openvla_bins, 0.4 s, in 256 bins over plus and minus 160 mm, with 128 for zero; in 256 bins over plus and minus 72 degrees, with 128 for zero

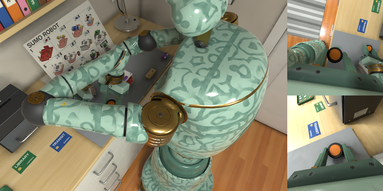R -342 63 1017, -48 83 27, -73 -55 40, 46. L -129 37 856, -18 78 59, -85 -43 32, 47. Base. Camera 897, 1 -58 -82

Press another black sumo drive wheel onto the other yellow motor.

142 106 123 120 143 131 84 128 128 128 128 128 128 86 128 128 128
